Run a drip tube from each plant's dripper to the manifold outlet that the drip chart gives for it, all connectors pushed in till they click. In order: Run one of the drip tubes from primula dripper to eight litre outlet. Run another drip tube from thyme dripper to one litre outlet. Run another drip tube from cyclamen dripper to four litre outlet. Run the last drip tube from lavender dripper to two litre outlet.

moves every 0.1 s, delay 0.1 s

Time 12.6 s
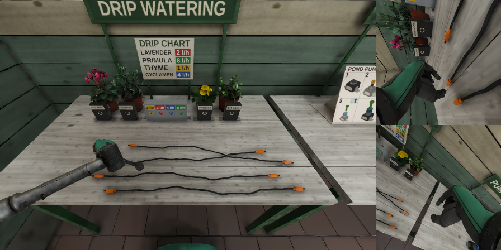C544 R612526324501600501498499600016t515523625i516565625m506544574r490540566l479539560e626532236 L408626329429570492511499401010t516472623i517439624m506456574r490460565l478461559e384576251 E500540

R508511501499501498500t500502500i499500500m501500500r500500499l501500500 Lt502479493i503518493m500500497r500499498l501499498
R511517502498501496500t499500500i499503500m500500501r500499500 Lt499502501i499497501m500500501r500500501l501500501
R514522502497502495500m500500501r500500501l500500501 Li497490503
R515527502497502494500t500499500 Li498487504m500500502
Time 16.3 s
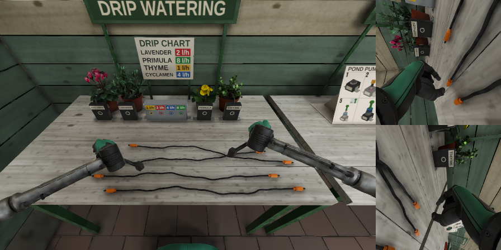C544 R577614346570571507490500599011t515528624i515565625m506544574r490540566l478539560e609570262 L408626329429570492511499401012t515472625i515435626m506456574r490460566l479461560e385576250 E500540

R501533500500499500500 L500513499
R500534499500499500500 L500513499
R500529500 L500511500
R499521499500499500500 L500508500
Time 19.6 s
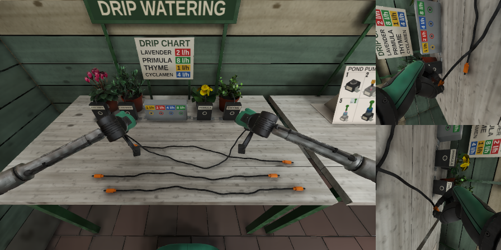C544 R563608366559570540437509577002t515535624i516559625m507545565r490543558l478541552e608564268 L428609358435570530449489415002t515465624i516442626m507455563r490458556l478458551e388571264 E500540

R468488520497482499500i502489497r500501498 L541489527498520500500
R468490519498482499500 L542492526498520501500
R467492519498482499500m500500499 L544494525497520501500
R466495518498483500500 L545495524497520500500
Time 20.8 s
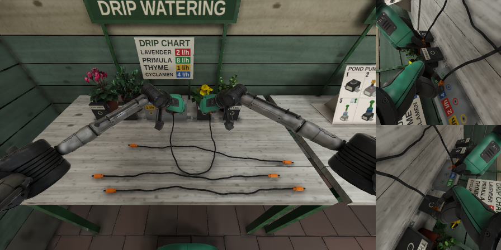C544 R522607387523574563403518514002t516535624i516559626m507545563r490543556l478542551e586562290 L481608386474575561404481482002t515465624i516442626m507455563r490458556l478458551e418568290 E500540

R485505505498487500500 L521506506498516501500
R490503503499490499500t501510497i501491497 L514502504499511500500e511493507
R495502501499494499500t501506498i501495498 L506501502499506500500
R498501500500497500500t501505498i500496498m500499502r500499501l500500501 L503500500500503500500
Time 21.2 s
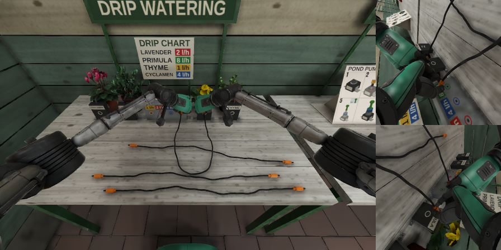C544 R517608388515575564402519501002t516535624i516559626m507545563r490543556l478542551e582562292 L488610388483576563402480498002t516465624i516442626m507455563r490457556l478458551e422566293 E500540

Rr500499502
Rm500499503l501499502
Rr500499502
hold
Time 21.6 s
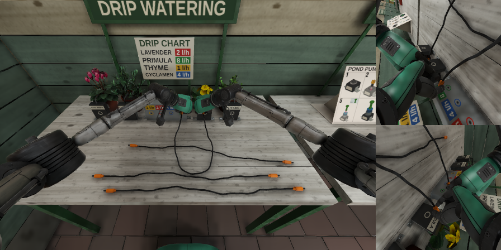C544 R517609389514575565402519499002t516535624i516560625m507544566r490542559l479541553e581562292 L488611388484576563402480499002t516465624i516442626m507455563r490457556l478458551e423566293 E500540

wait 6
R503510502500501499500 L498510502
R506521504501502499500 L496520504501499500500
R508527505501503500500e497506498 L495526505502499500500
R507522506 L496521506
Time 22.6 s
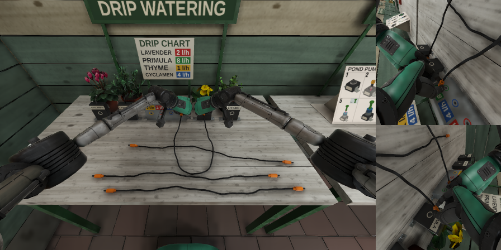C544 R518614390515575565402519501002t516535624i516560625m507544566r490541559l479540553e580564292 L487616389483575564402480498002t516465624i516442626m507455563r490457556l478458551e424568292 E500540

R506514506501502500500 L498514505502500500500
R503509505 L499507505
R501503504 L499503504
R499500504 L500500504
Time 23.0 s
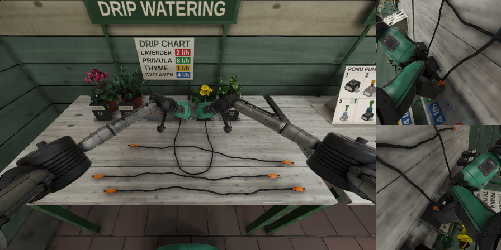C544 R520620392517574565402519503002t516535624i516560625m507544566r490541559l479540553e578565292 L486621391483574565402480498002t516465624i516442626m507455563r490457556l478458551e426569292 E500540

R499499504 L500500504
R500500504 L501499504
R500500504 L500500504
R500499504t499505499i501494499 L501499504
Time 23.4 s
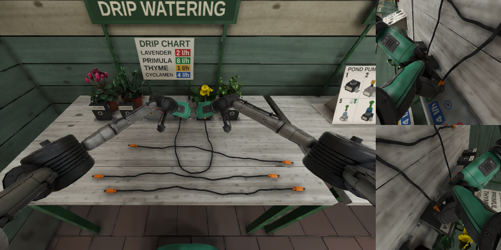C544 R520620393517574565402519503002t516535624i516560625m507544566r490541559l479540553e577565293 L486622392483574565402480498002t516465624i516442626m507455563r490457556l478458551e428569293 E500540

R501499504t498507498i501493498
R501499503t498508498i501492498m500500499r500501499l500501499
Rt498509497i501491497m500501498r500501498
Rt499510497i502490497l500501498
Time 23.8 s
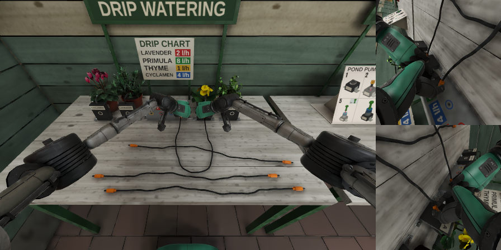C544 R520620394517574565402519503001t517535624i516559625m507544566r490542559l479541553e576565293 L486621394483574565402480498002t516465624i516442626m507455563r490457556l478458551e429568294 E500540

Rt499511497i502489497m500501498r500501498
R501499503t499515495i502484495 L500500502t502483494i502516494
R502499504501499500500t499516494i502483494 L499500503499501500500t502482494i502517494
R502499505 L499500505
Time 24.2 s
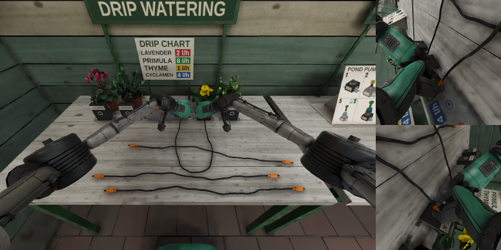C544 R520620394517574565402519503001t517536624i516559626m507545564r490543557l478542551e576565293 L486621394483574565402480498002t516465624i516442625m507455563r490457556l478458551e429568294 E500540

L499500506
R502500505500500500500 L499500506
hold
L498501505500500500500
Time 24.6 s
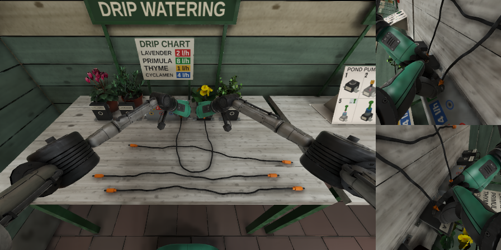C544 R520620395516574565402519502001t517536624i516559626m507545563r490543556l478542551e576565294 L487621395484575565402480499001t517464624i516441626m507455563r490457556l478458551e430568295 E500540

hold
R501500504
L498500504
hold
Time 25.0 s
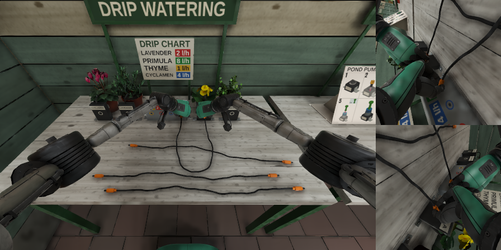C544 R520620395516574565402519502001t516536624i516559626m507545563r490543556l478542551e575565294 L487621395485575564402480500001t518464624i516441626m507455563r490457556l478458551e431568295 E500540

L497500505500501500500t499484494i503518493
L496501506
hold
L497501506
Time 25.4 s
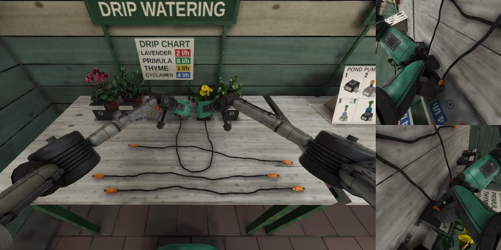C544 R520620395516574565402519502001t516536624i516559626m507545563r490543556l478542551e575565294 L486621395485575564402480501001t517464624i516441626m507455563r490457556l478458551e431567295 E500540

L498500505
L498500505
hold
hold
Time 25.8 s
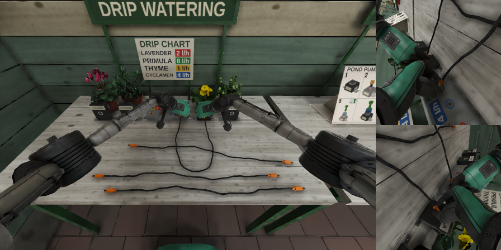C544 R520620395516574565402519502001t516536624i516559626m507545563r490543556l478542551e575565294 L486621395485575564402480501001t517464624i516442626m507455563r490457556l478458551e431567295 E500540

R501500505501501500500
R502501506t500525489i505473487 L497501506501499500500t501474489i505527487m500500501l500500501
R502501507501501500500t503535482i508464479 L497501507t503463481i508537478
R503501508501501500500t503536481i508463478 L497501508t503462480i508538477
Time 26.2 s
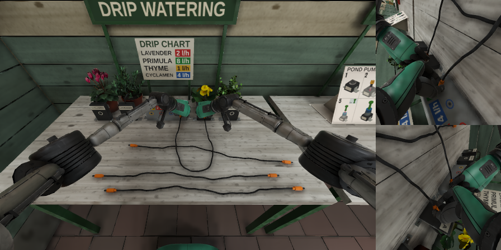C543 R520620396516574565402519503000t516537624i516558625m507545563r490543556l478542551e575565294 L486621396485575564402480500000t517464624i516442625m507455563r490457556l478458551e431567295 E500540

R503501510t503537480 L496501510l501500500
R503501512 L496502511m500500499
R504501514 L495502513
R504501516 L495502515
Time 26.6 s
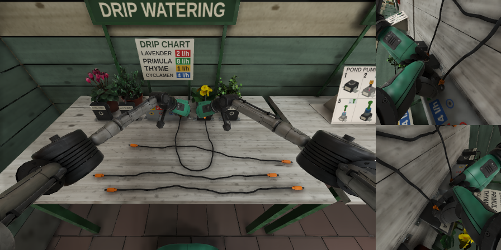C543 R520620397516574565402519503000t517537623i516558625m507545563r490543556l478542551e574566296 L486621397486575564402481501000t517463624i517442625m507455563r490457556l478458551e433567297 E500540

R505501517t503536480m500500499 L495503516
R506501518 L494504517
R506502518 L494504517
hold
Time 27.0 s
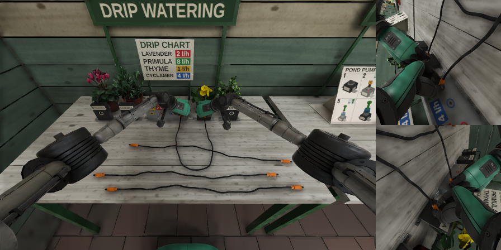C543 R520620398516574565402519502000t519538623i517559625m507545562r490543556l478542551e572565297 L486621399486575564402481501000t518462624i517441626m507455563r490457556l478458551e436566298 E500540

hold
hold
R506500515497501499500 L498503507
R506497513494500499500 L500503502
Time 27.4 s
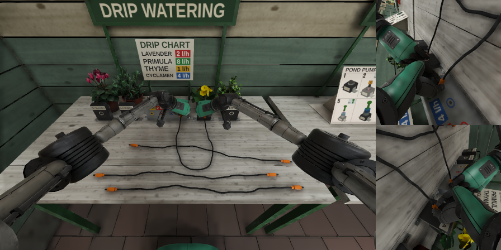C543 R520620398516575564402519501000t519538623i517559625m507545562r490543556l478542551e571565297 L486621399485575564402480501000t518462624i517441626m507455563r490457556l478458551e435566298 E500540

R507497514495500500500 L500503502
R506499512 L500502503t504463479
R506499513 L500502504
R505499514 L500502505
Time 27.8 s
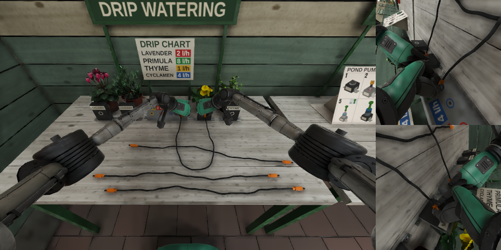C543 R521619398515579559402519499000t518538623i517559625m507545562r490543556l478542551e569563298 L486622397485575565402480500000t517463624i516441626m507455563r490457556l478458551e434567296 E500540

hold
R504500514
R505501513
R506502513
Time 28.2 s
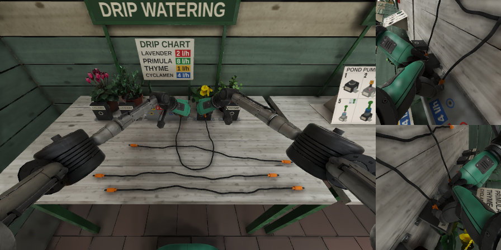C543 R521619398515579559402519499000t518538623i517559625m507545562r490543556l478542551e568563298 L486622398485575565402480500000t517462624i516441626m507455563r490457556l478458551e434567296 E500540

R507501513
R506500513
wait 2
R503501506t501529486i506468484r499500499l500500499 L500501502t504470485i506532483l500500499
R500502499t500523490i504474488 L500500500t503475489i505527488
R499501496t499520492i503478490 L501500498t503479491i504523490
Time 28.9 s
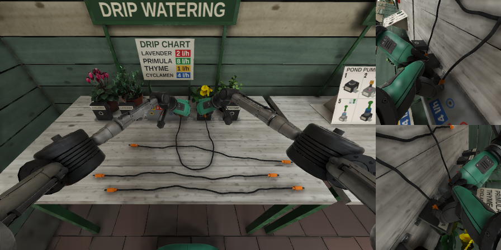C543 R521619397515579560402519499000t517537623i516559625m507545562r490543556l478542551e571564297 L486621397485575565402480500000t517463624i516441626m507455563r490457556l478458551e433567296 E500540

R499501495t500517493i503481492 L501499496t502482493i503520492
Rt501516494i501483493 L501499496t502483494i503518494
R499501496t501514495i499485494 Lt502485494i503516494
Rt503511497i502488496 Lt502485495i502515495
